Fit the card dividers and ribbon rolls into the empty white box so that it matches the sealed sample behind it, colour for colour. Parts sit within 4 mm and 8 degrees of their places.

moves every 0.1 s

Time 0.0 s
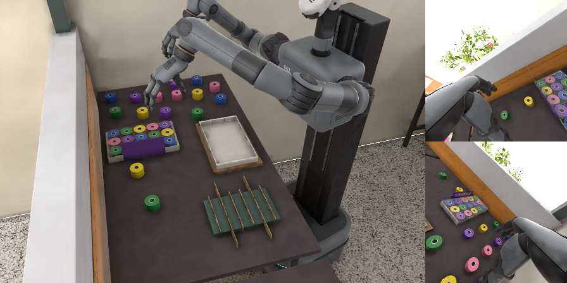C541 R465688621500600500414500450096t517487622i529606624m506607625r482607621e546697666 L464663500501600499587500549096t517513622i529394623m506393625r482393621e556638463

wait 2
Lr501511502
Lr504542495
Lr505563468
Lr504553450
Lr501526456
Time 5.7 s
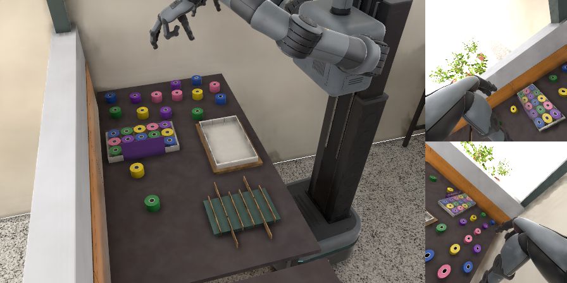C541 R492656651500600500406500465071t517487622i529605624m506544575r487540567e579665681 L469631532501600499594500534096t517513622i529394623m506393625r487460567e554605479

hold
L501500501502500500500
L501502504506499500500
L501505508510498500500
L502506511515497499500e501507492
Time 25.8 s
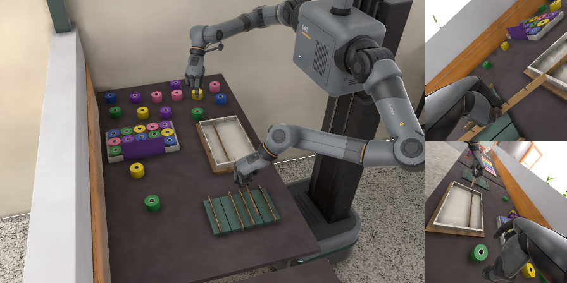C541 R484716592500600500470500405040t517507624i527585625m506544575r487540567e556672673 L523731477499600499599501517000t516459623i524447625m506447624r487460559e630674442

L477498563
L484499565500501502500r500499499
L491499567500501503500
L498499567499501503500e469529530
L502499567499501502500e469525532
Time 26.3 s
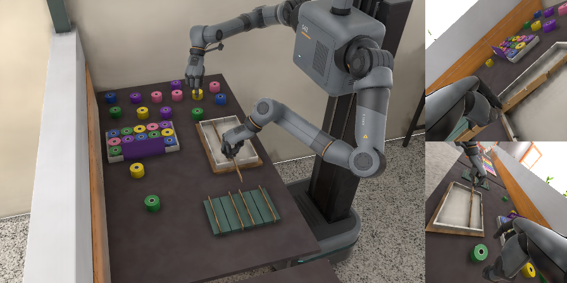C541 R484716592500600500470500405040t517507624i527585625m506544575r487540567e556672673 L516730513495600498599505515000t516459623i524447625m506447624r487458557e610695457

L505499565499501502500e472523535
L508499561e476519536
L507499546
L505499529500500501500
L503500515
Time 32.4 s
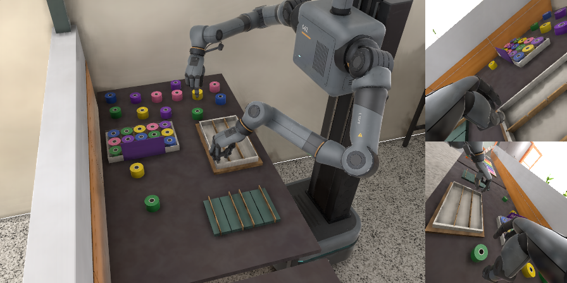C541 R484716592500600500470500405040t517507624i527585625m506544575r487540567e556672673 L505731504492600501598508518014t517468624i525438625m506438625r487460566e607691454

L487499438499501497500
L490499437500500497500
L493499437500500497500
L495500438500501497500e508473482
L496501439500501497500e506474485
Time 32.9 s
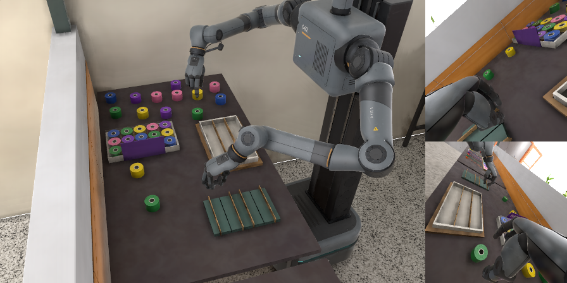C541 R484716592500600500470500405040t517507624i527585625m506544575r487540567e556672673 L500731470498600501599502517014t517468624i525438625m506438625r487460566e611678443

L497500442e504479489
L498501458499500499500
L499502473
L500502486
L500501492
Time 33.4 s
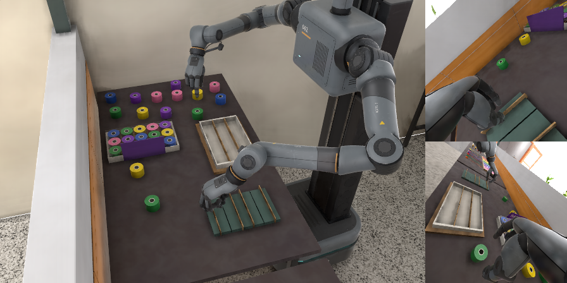C541 R484716592500600500470500405040t517507624i527585625m506544575r487540567e556672673 L499732450500600500599500516014t517468624i525438625m506438625r487460566e612671440

hold
hold
hold
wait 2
L500508500
L500514500
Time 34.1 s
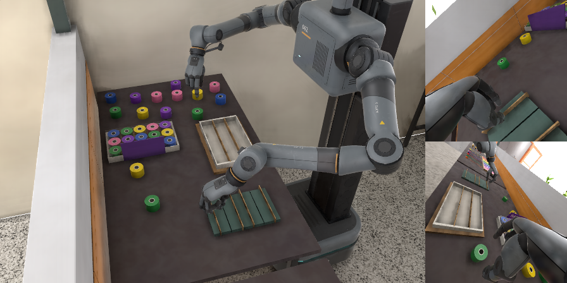C541 R484716592500600500470500405040t517507624i527585625m506544575r487540567e556672673 L499733449500600500599500516014t517468624i525438625m506438625r487460566e612672440

L500516500
L500514500t500496500i500504500m500503500
L501510500t500494500i499506500m500506500
L500505500
L500503500t500494500i499506500m500506500
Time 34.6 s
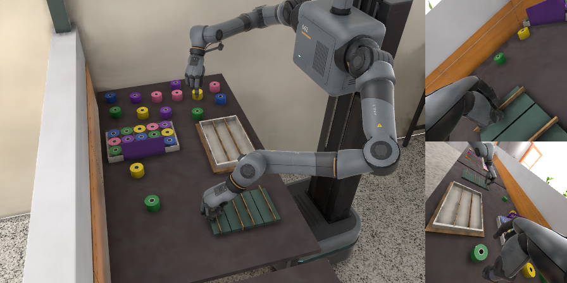C541 R484716592500600500470500405040t517507624i527585625m506544575r487540567e556672673 L499739449500600500599500516004t517463624i524443625m506443625r487460566e612675442

Lt500495500i499506500m500506500
Lt500496499i500503499m500502499
Lt502483492i499509495m500507495r500500498
Lt504470484i499515491m500512491r500500497
L500499500t505466480i498519490m500516490
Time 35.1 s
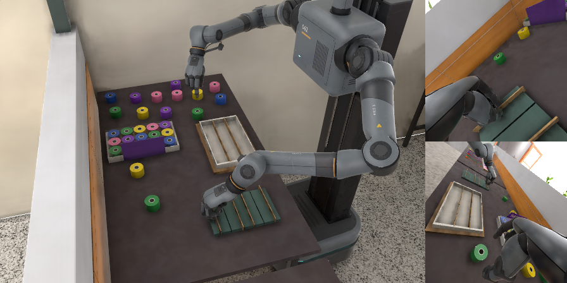C541 R483716592500600500470500405040t517507624i527585625m506544575r487540567e556672673 L499740449500600500599500516000t517458623i524445625m506446624r487459565e612675442

L500494500t505468482m500515491r500500497
L500488500i498520491m500516491r500500497
L501481500
L501477504501501500500r500500497
L501483521501504500500
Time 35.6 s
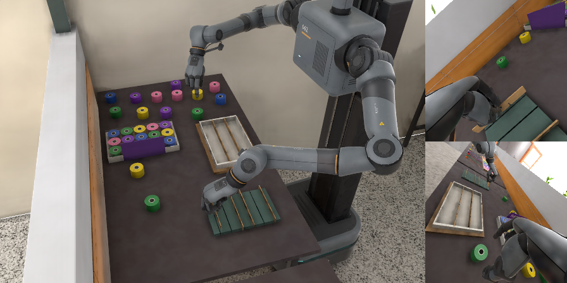C541 R484716592500600500470500405040t517507624i527585625m506544575r487540567e556672673 L499733450500600500599500516000t517458622i524445625m506446623r487459561e613672440

L503493542500510500500
L505499558500518501500r500499498e497501501
L505499568501526502500
L505499571502530502500
L505499572502533502500r500499498
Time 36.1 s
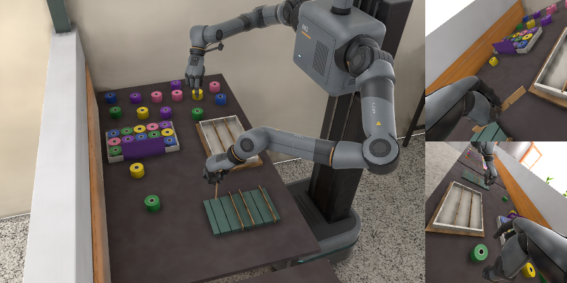C541 R484716592500600500470500405040t517507624i527585625m506544575r487540567e556672673 L502730481497600502598503479000t517458622i524445625m506446624r487459558e610672441

L505499570502534502500
L505498572502536502500
L505498571502535502500
L505498572502535502500
L505499572502534502500
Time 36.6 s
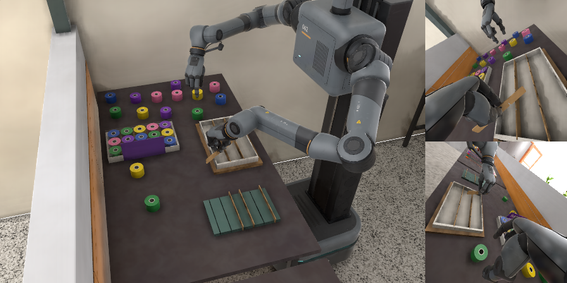C541 R484716592500600500470500405040t517507624i527585625m506544575r487540567e556672673 L505730519496600506565507424000t517458622i524445625m506446624r486458556e594674445

L505499571502532502500
L505498571501529501500
L505498567501524501500
L504498552501517501500t506469483i498521490r500499500
L503499533501509501500
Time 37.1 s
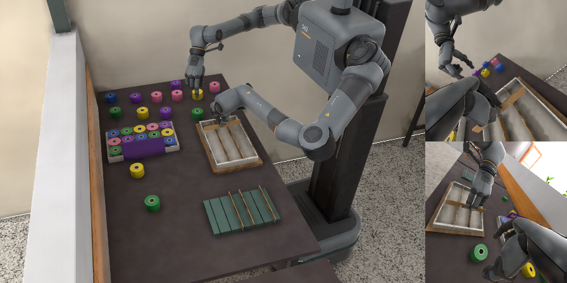C541 R483716592500600500470500405040t517507624i527585625m506544575r487540567e556672673 L508729555497600509521509403000t517458622i524445625m506446624r486458556e572677460

L501499518501504501500
L500499508501502500500
L500500503
hold
hold
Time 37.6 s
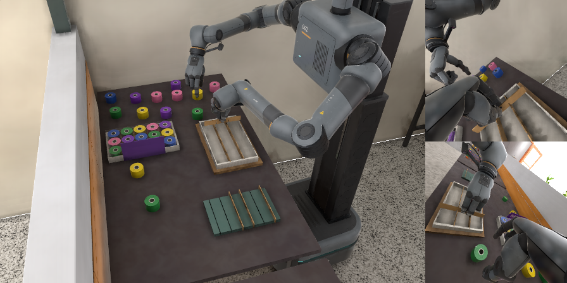C541 R484716592500600500470500405040t517507624i527585625m506544575r487540567e556672673 L508729560497599510517510402000t517458622i524445625m506446623r486457556e569677464

hold
hold
hold
L498503498500500498500
L496505497500500497500
L496505498
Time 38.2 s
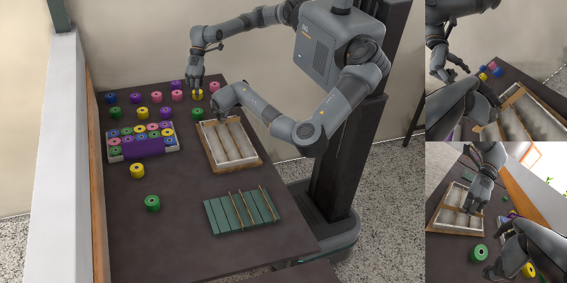C541 R484716592500600500470500405040t517507624i527585625m506544575r487540567e556672673 L508730559499599510517510402000t517458622i524445625m506446623r486457556e569677464

L499504499499500501500
L501505500
L501506500
L500506500
L500505500
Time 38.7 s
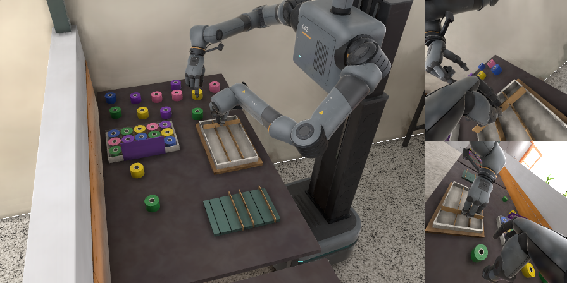C541 R484716592500600500470500405040t517507624i527585625m506544575r487540567e556672673 L507733559499600509517509402000t517458622i524445625m506446623r486457556e569678465

L500506500i498521489m500515492
L500507500
L501506500
L501505499
L500505499
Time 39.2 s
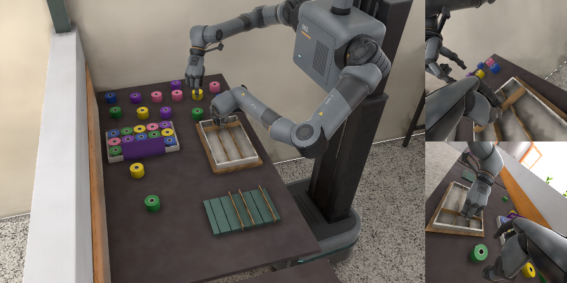C541 R484716592500600500470500405040t517507624i527585625m506544575r487540567e556672673 L507736559498600509517509402000t517458622i524446624m506446624r486457556e570679465

L500505500
hold
hold
hold
L500500500
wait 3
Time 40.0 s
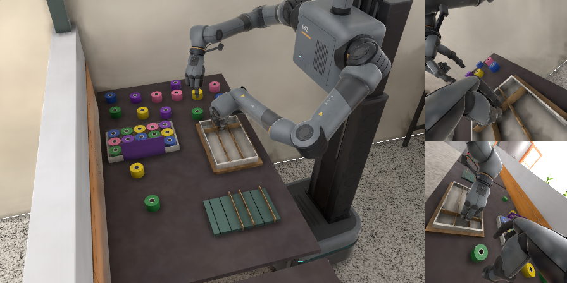C541 R484716592500600500470500405040t517507624i527585625m506544575r487540567e556672673 L507738559499600509517509402000t517458622i524446624m506446624r486457556e570680466

L500502500
L500503500t504476489i499516493m500512494
Lt501492497i500506498m500504498
L500501500t500501500i500499500m500499500
Lt500501500i500499500
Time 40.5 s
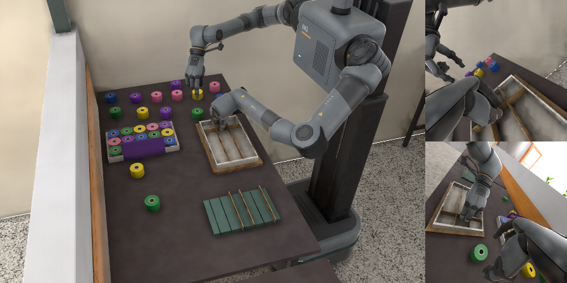C541 R484716592500600500470500405040t517507624i527585625m506544575r487540567e556672673 L507739559498600509517509402000t517460623i524444625m506445624r486457556e570680466

Lt500501500i500498500m500498500
L500497500t500502500i500498500m500498500
L500491500t500506500i501495500m500494500r500501502
L500484500t500507500i500495500m500494500r500501505
L501482497r500501505
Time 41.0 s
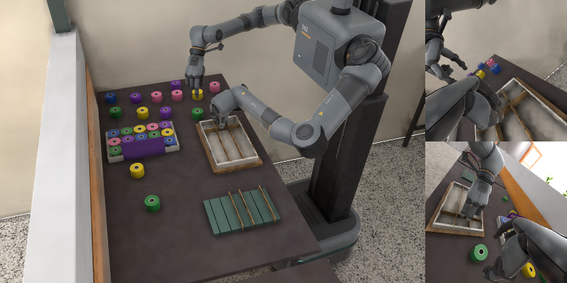C541 R484716592500600500470500405040t517507624i527585625m506544575r487540567e556672673 L507734559498600509517509402011t517466623i525439625m506439624r487458559e569679465

L502486482500497500500t500503501r500501505
L503491464500491500500r500501505e520491473
L505495446499482499500r500501504
L507498435499474498500r500501503
L508500432499469498500r500501502
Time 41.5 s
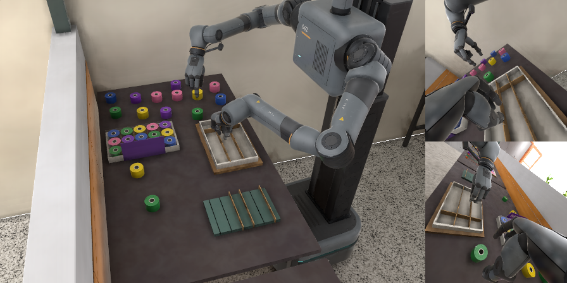C541 R484716592500600500470500405040t517507624i527585625m506544575r487540567e556672673 L509730534497600508547508412014t517468624i525438625m506438624r487459566e583675450

L507501431498467498500
L507501431498467498500
L507500432499466498500
L506500432498465498500
L506501431498465498500
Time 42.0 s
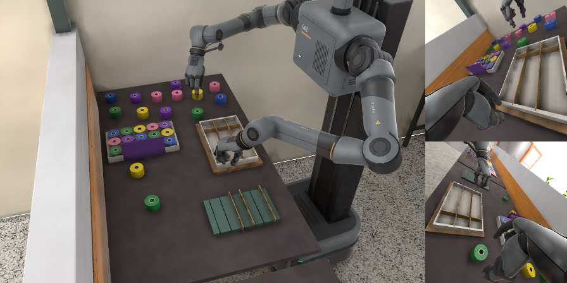C541 R484716592500600500470500405040t517507624i527585625m506544575r487540567e556672673 L513730496498600504590504458014t517468624i525438625m506438624r487460566e611671440

L507501431498466498500
L507501431498467498500
L506501432498469499500
L505502434498472499500
L504503450498482499500
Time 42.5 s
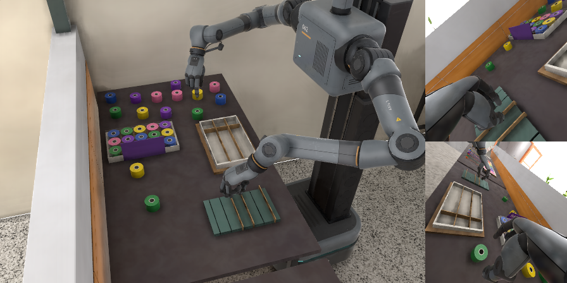C541 R484716592500600500470500405040t517507624i527585625m506544575r487540567e556672673 L516731460499600501599501512014t517468624i525438625m506438624r487460566e626666438

L503503468499492499500
L501503482
L501502491499499500500
hold
hold
hold
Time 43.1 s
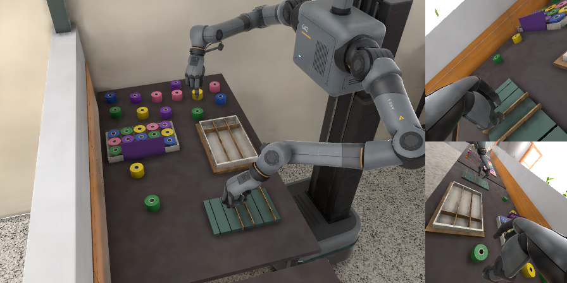C541 R484716592500600500470500405040t517507624i527585625m506544575r487540567e556672673 L517732453500600500599500516014t517468624i525438625m506438624r487460566e628665438

hold
hold
L500507500
L500514501
L500516501
L500514500t500496500i500503500m500502501
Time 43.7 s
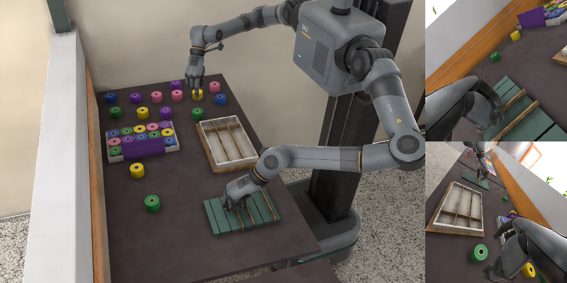C541 R484716592500600500470500405040t517507624i527585625m506544575r487540567e556672673 L517737454500600500599500516014t517468624i525438625m506438624r487460566e627668439

L500510500t500494500i499506500m500504501
L500506500m500505500
Lt500494500i499506500m500506500
Lt500495500i499506500m500506500
Lt500495500m500506500
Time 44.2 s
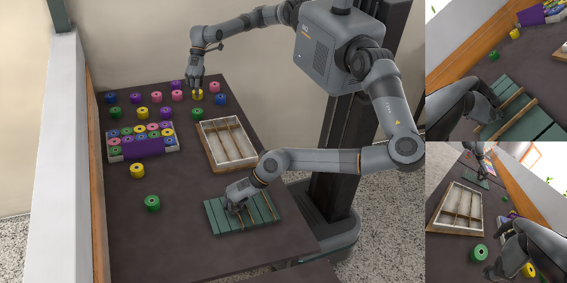C541 R484716592500600500470500405040t517507624i527585625m506544575r487540567e556672673 L517739454500600500599500516000t516461624i524444626m506445625r487460566e627670440

Lt501492497i500505498m500503498
Lt503478490i499512494m500508494r500500498
L500500500t505466481i499518490m500514490r500500497
L500495500t506465480i498520490m500516490
L500488500i498521490r500500497
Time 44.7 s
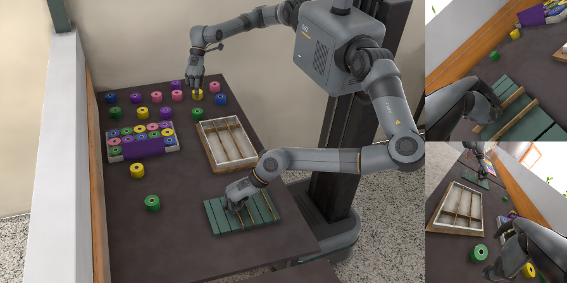C541 R484716592500600500470500405040t517507624i527585625m506544575r487540567e556672673 L516738454500600500599500516000t516458623i524445625m506446624r487460564e627669440

L500481500r500500497e500485494
L500477504
L499484521501505500500r500500497
L497494540501511500500
L495498557501522501500
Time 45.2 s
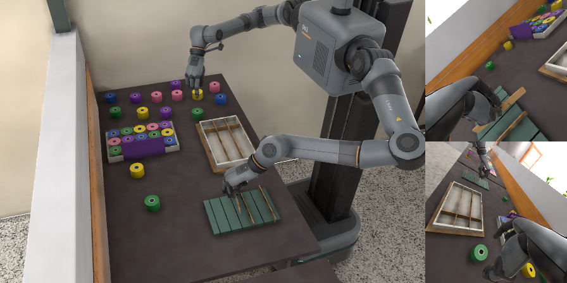C541 R484716592500600500470500405040t517507624i527585625m506544575r487540567e556672673 L516731466499600500600501504000t516458623i524445625m506446624r487460560e626666438

L495499566501532502500m500516491r500499498
L495499569501537503500
L496499569502539502500
L495499569502541502500r500499499
L495499570502541503500
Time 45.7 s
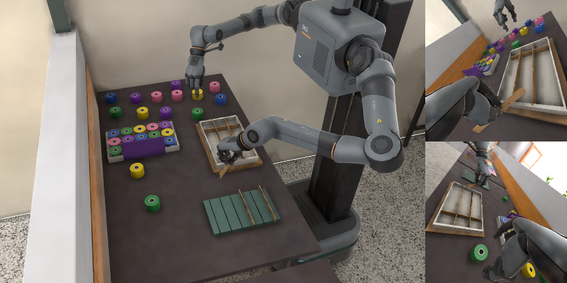C541 R484716592500600500470500405040t517507624i527585625m506544575r487540567e556672673 L514730499496600503583505444000t516458623i524445625m506446624r487459558e611668439

L495499570502541503500
L495498570502539502500i498522490r500499499
L495498569502534502500
L495498565502529502500
L496499550501520501500
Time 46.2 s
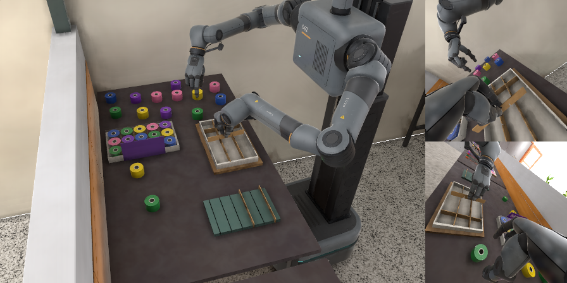C541 R483716592500600500470500405040t517507624i527585625m506544575r487540567e556672673 L511729540496600509525510404000t516458623i524445625m506446624r486457557e583672449

L498499532501511501500
L500499518501506500500
L500499508
L500500503
hold
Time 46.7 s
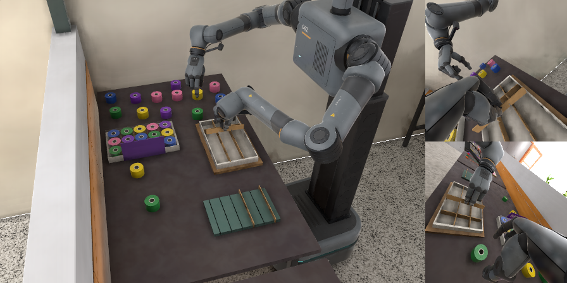C541 R484716592500600500470500405040t517507624i527585625m506544575r487540567e556672673 L511729547496599510518510402000t516458623i524445625m506446624r486457556e576674455

hold
hold
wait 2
L500504499
L500507499501500498500
L500508500
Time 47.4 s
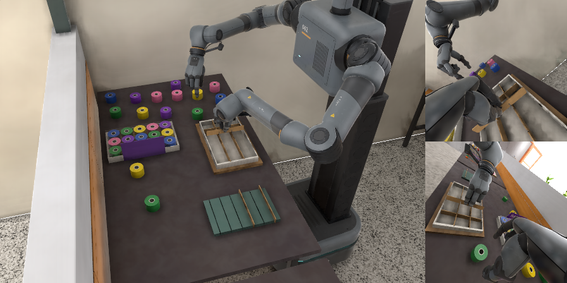C541 R484716592500600500470500405040t517507624i527585625m506544575r487540567e556672673 L511731547498599510518511402000t516458623i524445625m506446624r486457556e576675455

L500507500
L500506500t506467482i498522489m500515492
L499505500
L499506500
L500506501
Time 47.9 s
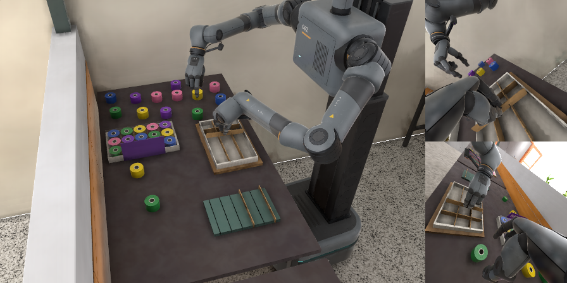C541 R484716592500600500470500405040t517507624i527585625m506544575r487540567e556672673 L510735547498599510518511402000t516458623i524446625m506446624r486457556e576676456

L501506500
L501505499
L500505499
L500505500
hold
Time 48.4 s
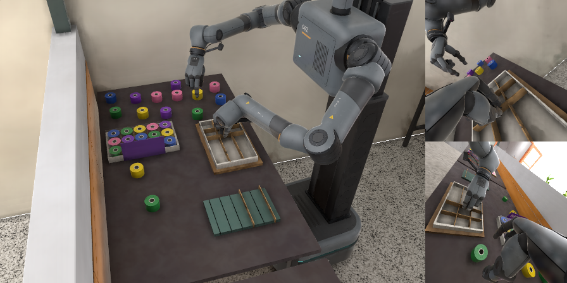C541 R484716592500600500470500405040t517507624i527585625m506544575r487540567e556672673 L510738547498599511518511402000t516458623i524446625m506446624r486457556e577677457

hold
hold
L500500500
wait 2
L500501500
L500503500t505475488i499517492m500512494
Lt501491497i500506498m500504498
